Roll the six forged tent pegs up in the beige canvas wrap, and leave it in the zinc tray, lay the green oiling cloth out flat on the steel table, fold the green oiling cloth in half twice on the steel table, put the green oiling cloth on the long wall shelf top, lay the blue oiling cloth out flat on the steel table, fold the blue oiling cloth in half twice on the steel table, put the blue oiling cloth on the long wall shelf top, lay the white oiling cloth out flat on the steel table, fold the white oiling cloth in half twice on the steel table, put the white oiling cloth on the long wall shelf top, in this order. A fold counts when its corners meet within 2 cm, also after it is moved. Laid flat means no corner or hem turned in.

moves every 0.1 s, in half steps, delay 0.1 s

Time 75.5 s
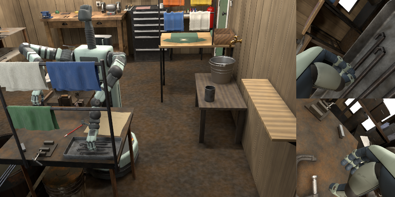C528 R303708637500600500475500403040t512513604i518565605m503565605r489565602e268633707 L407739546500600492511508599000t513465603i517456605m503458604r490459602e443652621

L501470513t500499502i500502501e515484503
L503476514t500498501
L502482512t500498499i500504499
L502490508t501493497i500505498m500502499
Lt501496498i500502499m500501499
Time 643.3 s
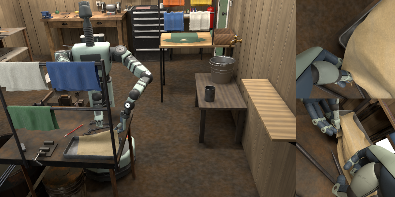C528 R415736596500600500514500401007t514525590i515552590m505536562r492534555e362643628 L434735580411540478456412519000t512461605i519456606m503462604r489462602e489677655

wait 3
R497498502
hold
R496498500
hold
hold
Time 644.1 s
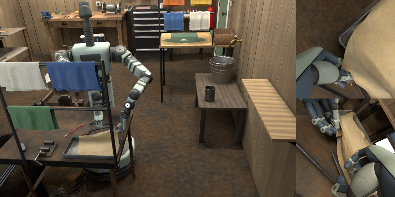C528 R414736596500600500513500401010t515523590i515555592m505536563r492534556e362643627 L434735580411540478456412519000t512461605i519456606m503462604r489462602e489677655

R498502501
R498506501
R497514499
R498520497
R500524496
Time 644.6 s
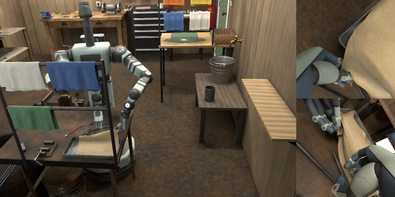C528 R414738595500600500513500401010t515523590i515555592m505536563r492534556e362644627 L434735580411540478456412519000t512461605i519456606m503462604r489462602e489677655

R498528497
R498526497
R497524499
R497520499
R498518501
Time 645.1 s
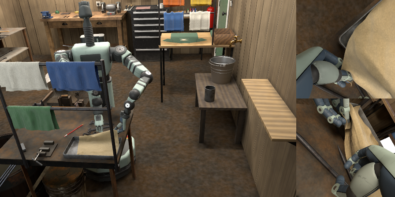C528 R414745594500600500513500401010t515523590i515555592m505536563r492534556e363649628 L434735580411540478456412519000t512461605i519456606m503462604r489462602e489677655

R498516501
R498514501
R498512501
R498508504
R498504504
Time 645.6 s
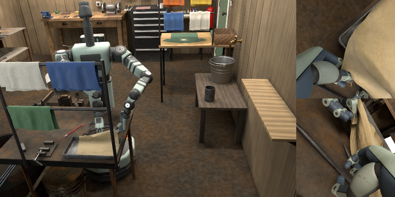C528 R414750594500600500513500401010t515523590i515555592m505536563r492534556e364653628 L434735580411540478456412519000t512461605i519456606m503462604r489462602e489677655

Rt499500500
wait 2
Rt500503500i500497500
R498500501t500505500i500495500
hold
Ri500495500
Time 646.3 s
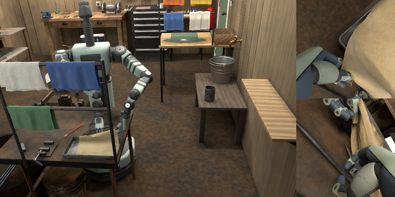C528 R414750594500600500513500401005t514527590i515552591m505536563r492534556e364653628 L434735580411540478456412519000t512461605i519456606m503462604r489462602e489677655

Ri500496501
Rt500501500i500496501
Rt500503500i500495500
Rt500500499i500499499m500500499r500500499
Rt501503498i501498498m500500498r500500497
Rm500500497
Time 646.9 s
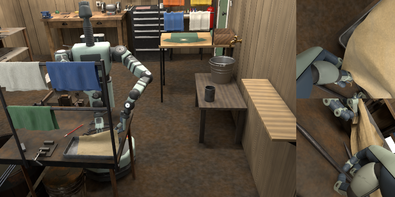C528 R414750594500600500513500401001t514528591i516547591m505536562r492534555e364653628 L434735580411540478456412519000t512461605i519456606m503462604r489462602e489677655

Rt501504499i501496499m500500497r500500498
Rt500504499m500500497r500500498
Rm500500497r500500498
Rr500500498
Rm500500497r500500498
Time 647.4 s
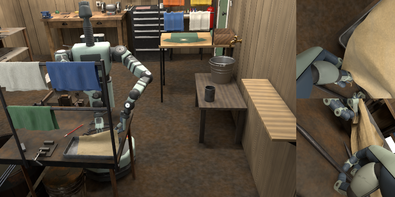C528 R414750594500600500513500401000t514529590i516546592m505536557r492534552e364653628 L434735580411540478456412519000t512461605i519456606m503462604r489462602e489677655

R498496501
R498488501t501504498r500501498
R498482501
R498478504t501504498i500496498m500501499
R498478504
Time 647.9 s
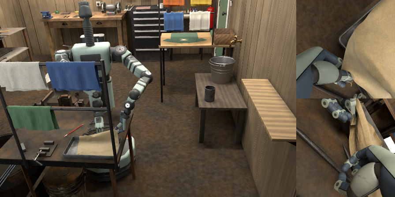C528 R414748594500600500514500401000t515530590i516546592m505536555r492535549e364651628 L434735580411540478456412519000t512461605i519456606m503462604r489462602e489677655

R498478501
R498480501
R498480501
R498478501
R498478501
